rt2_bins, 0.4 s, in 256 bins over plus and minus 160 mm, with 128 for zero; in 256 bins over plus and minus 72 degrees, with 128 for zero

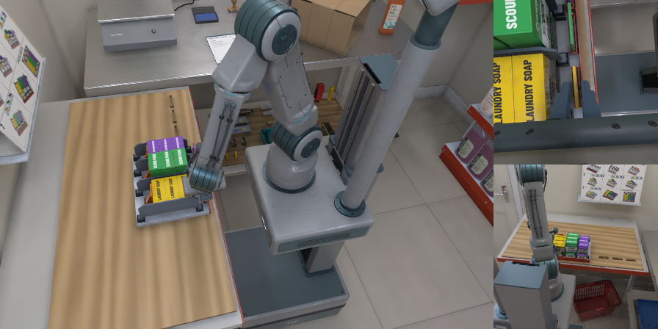R 328 13 61, 1 -47 -88, -100 -1 0, 14. Base. Camera 379 640 918, -18 -62 -77, -97 23 4

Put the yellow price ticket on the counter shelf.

0 128 128 139 128 128 128 221 128 128 128
